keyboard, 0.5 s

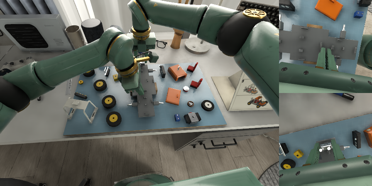R 7 381 443, 1 100 0, 100 -1 6, 33. L 5 390 272, 32 95 -1, -2 0 -100, 4. Base. Head -9 56. Camera 460, 0 83 56, 100 0 0

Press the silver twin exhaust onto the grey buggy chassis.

R> f8 s1 x10 L> d1 f8 s3 z3
